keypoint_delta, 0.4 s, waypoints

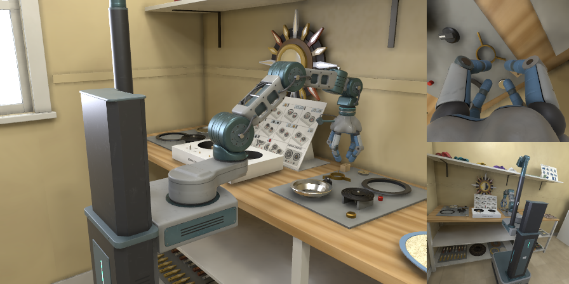R 487 421 1387, 0 100 0, 80 0 60, 43, tips 0 -31 157, 31 0 157, 0 31 157, -32 0 157. Base. Camera 505, 0 25 97, 100 2 0

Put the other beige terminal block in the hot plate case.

R525504548498500496502500505t500500500i500500500m500500500r500500500
